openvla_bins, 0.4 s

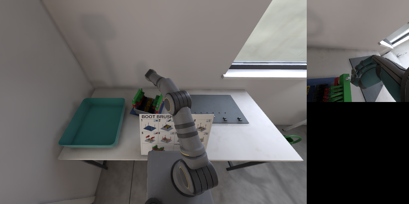R 70 -95 828, -1 64 77, 87 -38 32, 9, tips 12 28 104, 20 50 105, 5 49 105. Base. Head 0 50. Camera 748, 0 -64 -77

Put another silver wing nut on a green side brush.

129 132 134 128 128 128 0 128 128 128 128 128 128 128 127 128 128 128 128 128 128
